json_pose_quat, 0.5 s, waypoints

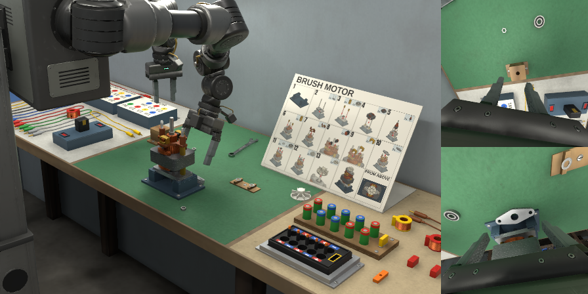R 450 -47 958, -43 -4 -90, 9 -100 0, 110. L 540 240 1032, 1 0 -100, -97 24 -1, 45. Base. Camera -483 -1360 1678, 57 72 -40, 79 -61 1
{"right": {"position": [0.450, -0.047, 0.958], "rotation": [0.009, 0.974, 0.046, -0.220], "gripper": 0.110}, "left": {"position": [0.540, 0.240, 1.032], "rotation": [0.002, -0.615, 0.788, -0.002], "gripper": 0.045}, "base": [0.000, 0.000, 0.000]}

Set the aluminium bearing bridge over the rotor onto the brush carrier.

{"right": {"position": [0.449, -0.049, 0.921], "rotation": [0.019, 0.970, 0.080, -0.228]}, "left": {"rotation": [0.001, -0.615, 0.789, -0.003]}}
